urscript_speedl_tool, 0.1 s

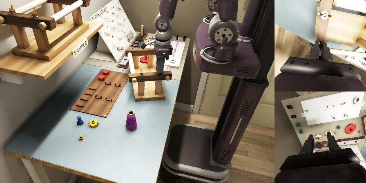R 196 500 1369, 1 100 0, -26 0 -96, 45. L 110 544 844, 1 100 0, -9 0 100, 14. Base. Camera 700, 1 63 78, 100 -1 0

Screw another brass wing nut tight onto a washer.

speedl(in_tool([0.000, 0.000, 0.000, 0.00, 0.00, 0.00]), a=5) # right
rq_move(132) # right
speedl(in_tool([0.000, 0.000, 0.000, 0.00, 0.01, -2.04]), a=5) # left
rq_move(133) # left
set_base([0.000, 0.000, 0.00])
